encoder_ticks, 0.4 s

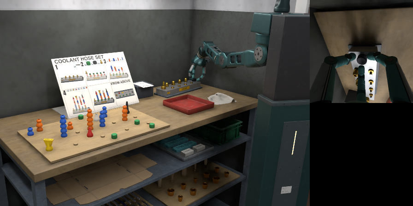R joints -5 69 36 3 -59 -169, 766 95 64, 11 19 -98, -99 4 -10, 34, tips 0 -25 153, 22 13 152, -22 13 152. Torso joints 558. Base. Camera -1182 781 548, 93 -20 -31, -21 -98 2
1987,2836,2463,2084,1379,124,34,0,-25,153,22,13,152,-22,13,152,558,0,0,2048

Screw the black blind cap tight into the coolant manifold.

1980,2828,2477,2052,1372,159,20,0,-16,153,16,9,152,-15,9,152,558,0,0,2048
